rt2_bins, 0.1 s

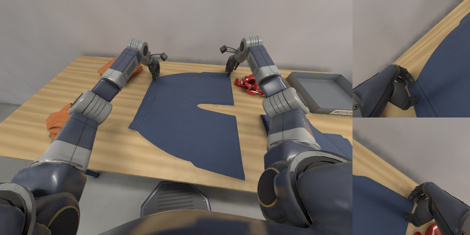R 732 -398 844, 0 0 -100, 96 -28 0, 35, tips 15 22 124, 21 72 125, 4 72 126, -12 73 122, -28 75 109. L 740 51 844, 0 0 -100, -96 29 0, 35, tips 15 -21 124, 21 -71 125, 4 -72 125, -12 -73 122, -28 -75 109. Base. Head -6 54. Camera 107 -8 1283, 58 -6 -82, -10 -99 0

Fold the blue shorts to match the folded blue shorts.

0 128 128 128 128 128 128 161 128 128 128 128 128 128 128 128 128 128 128 128 128 128 128 128 128 127 128 128 128 161 128 128 128 128 128 128 128 128 128 128 128 128 128 128 128 128 128 128 128 128
